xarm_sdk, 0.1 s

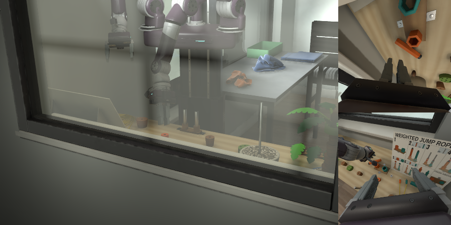R 332 -244 347, 69 26 -67, 34 -94 -1, 94. L 523 13 145, 51 19 -84, -69 67 -26, 16. Base. Camera 2035 540 766, -89 -30 -34, -30 95 -3
right.set_servo_cartesian([331.8, -244.0, 347.2, -179.1, -47.6, 19.3])
right.set_gripper_position(850)
left.set_servo_cartesian([523.1, 12.6, 145.3, -162.7, 28.4, -125.9])
left.set_gripper_position(145)
base.move(0.0, 0.0, 0.0)

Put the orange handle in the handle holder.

right.set_servo_cartesian([331.3, -244.2, 347.3, -179.2, -47.6, 19.3])
left.set_servo_cartesian([521.6, 18.3, 143.7, -162.0, 25.0, -123.6])
left.set_gripper_position(398)
